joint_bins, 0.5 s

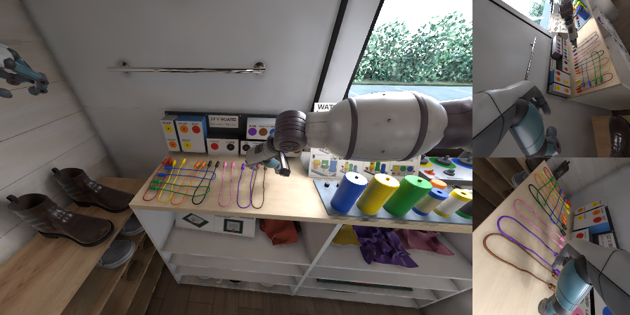R joints 139 46 -109 118 61 -55 7, 748 -115 49, 38 -38 -85, 44 88 -20, 50, tips 21 10 153, 21 106 154, 9 54 93. L joints 164 84 -99 98 106 -71 -53, 694 554 346, 44 25 -86, -51 86 -1, 16, tips 24 -33 133, 26 -84 135, 9 -54 93. Torso joints 285. Base. Head 0 35. Camera 264 0 451, 81 0 -58, 0 -100 0

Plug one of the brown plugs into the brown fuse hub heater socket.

127 129 128 127 129 131 121 107 128 128 128 128 128 128 128 128 128 128 128 128 128 128 128 128 34 128 128 128 128 128 128 128 128 128 128 128 128 128 128 128
